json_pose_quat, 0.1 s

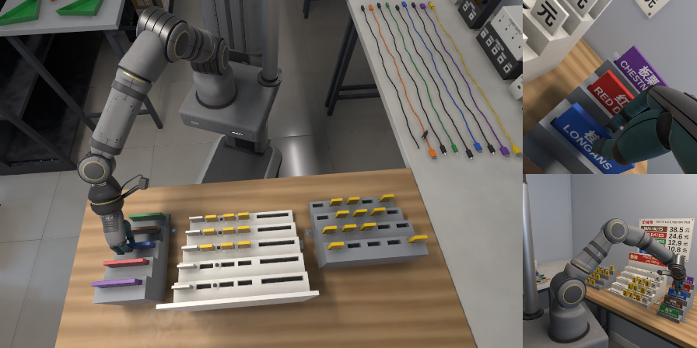R 626 -2 933, 10 4 -99, 92 37 11, 0, tips 13 33 104, 13 49 105, 5 37 60. Base. Camera 683 362 1625, -43 -14 -89, -29 96 -1
{"arm": {"position": [0.626, -0.002, 0.933], "rotation": [0.031, 0.560, 0.827, 0.047], "gripper": 0.000, "thumb": [0.013, 0.033, 0.104], "index": [0.013, 0.049, 0.105], "middle": [0.005, 0.037, 0.060]}, "base": [0.000, 0.000, 0.000]}

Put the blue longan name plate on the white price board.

{"arm": {"position": [0.625, -0.001, 0.954], "thumb": [0.013, 0.041, 0.102], "index": [0.014, 0.041, 0.103], "middle": [0.005, 0.037, 0.057]}}
